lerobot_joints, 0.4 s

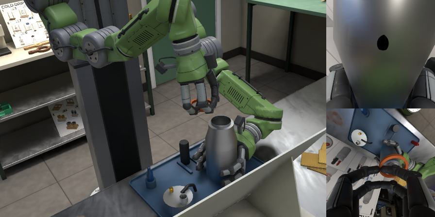R joints -18 30 53 41 128 144 14, 636 -3 223, 20 14 -97, -63 78 -2, 0, tips 18 -8 130, 18 7 131, -18 5 129, -18 -5 129. L joints 5 32 9 32 114 -96 13, 643 1 49, 22 -97 -14, -98 -22 0, 73, tips 18 46 146, 18 -43 146, -18 -43 146, -18 42 146. Torso joints 731. Base. Camera 1205 -391 638, -78 38 -50, 48 87 -9
{"right_j1.pos": -17.5, "right_j2.pos": 29.7, "right_j3.pos": 53.4, "right_j4.pos": 41.3, "right_j5.pos": 127.6, "right_j6.pos": 143.8, "right_j7.pos": 13.8, "right_grip.pos": 0, "right_thumb_x.pos": 18.5, "right_thumb_y.pos": -8.1, "right_thumb_z.pos": 130.3, "right_index_x.pos": 18.4, "right_index_y.pos": 7.5, "right_index_z.pos": 130.9, "right_middle_x.pos": -18.4, "right_middle_y.pos": 4.9, "right_middle_z.pos": 128.7, "right_ring_x.pos": -18.4, "right_ring_y.pos": -5.1, "right_ring_z.pos": 128.9, "left_j1.pos": 5.2, "left_j2.pos": 31.7, "left_j3.pos": 9.2, "left_j4.pos": 32.2, "left_j5.pos": 113.8, "left_j6.pos": -96.4, "left_j7.pos": 13.1, "left_grip.pos": 58, "left_thumb_x.pos": 18.4, "left_thumb_y.pos": 46.5, "left_thumb_z.pos": 146.4, "left_index_x.pos": 18.4, "left_index_y.pos": -42.5, "left_index_z.pos": 146.4, "left_middle_x.pos": -18.4, "left_middle_y.pos": -42.5, "left_middle_z.pos": 146.4, "left_ring_x.pos": -18.4, "left_ring_y.pos": 42.3, "left_ring_z.pos": 146.4, "t1.pos": 730.7, "forward.pos": 0.0, "left.pos": 0.0, "turn_left.pos": 0.0}

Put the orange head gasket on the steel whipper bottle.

{"right_j1.pos": -20.1, "right_j2.pos": 36.1, "right_j3.pos": 42.4, "right_j4.pos": 45.6, "right_j5.pos": 129.6, "right_j6.pos": 136.3, "right_j7.pos": 35.0, "right_grip.pos": 0, "right_thumb_x.pos": 18.4, "right_thumb_y.pos": 6.0, "right_thumb_z.pos": 119.7, "right_index_x.pos": 18.4, "right_index_y.pos": -15.6, "right_index_z.pos": 113.2, "right_middle_x.pos": -18.4, "right_middle_y.pos": -14.7, "right_middle_z.pos": 113.3, "right_ring_x.pos": -18.4, "right_ring_y.pos": 14.7, "right_ring_z.pos": 113.4, "left_j1.pos": 5.2, "left_j2.pos": 31.7, "left_j3.pos": 9.1, "left_j4.pos": 32.2, "left_j5.pos": 113.9, "left_j6.pos": -96.5, "left_j7.pos": 13.1, "left_grip.pos": 47, "left_thumb_x.pos": 18.4, "left_thumb_y.pos": 39.1, "left_thumb_z.pos": 146.4, "left_index_x.pos": 18.4, "left_index_y.pos": -34.7, "left_index_z.pos": 146.4, "left_middle_x.pos": -18.4, "left_middle_y.pos": -34.7, "left_middle_z.pos": 146.4, "left_ring_x.pos": -18.4, "left_ring_y.pos": 34.5, "left_ring_z.pos": 146.4, "t1.pos": 730.7, "forward.pos": -0.1, "left.pos": 0.1, "turn_left.pos": 0.0}
